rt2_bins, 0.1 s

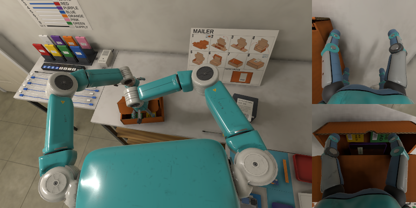R 417 74 865, 29 -1 -96, 71 68 20, 126, tips 0 -73 123, 72 0 123, 0 81 119, -82 0 118. L 574 124 818, 30 -2 -95, 70 68 21, 126, tips 0 73 123, 72 0 124, 0 -71 124, -73 0 123. Base. Camera -10 -69 1653, 48 8 -87, -6 -99 -13

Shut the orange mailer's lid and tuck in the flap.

0 128 128 127 128 132 128 3 128 128 128 128 128 128 128 127 128 129 128 128 128 128 128 128 128 128 0 128 128 128 128 128 128 128 128 128 128 128 128 128 128 128
